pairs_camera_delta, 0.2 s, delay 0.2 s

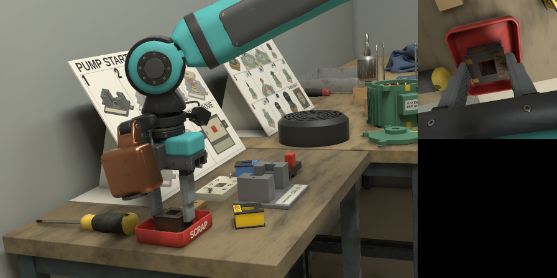R -55 111 922, 9 97 21, 89 2 -46, 46. Camera 1090, -9 -97 -21

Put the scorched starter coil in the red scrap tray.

position x=+1 y=+5 z=+1 rotation rx=+0.0 ry=+0.0 rz=+0.1 grip=-9
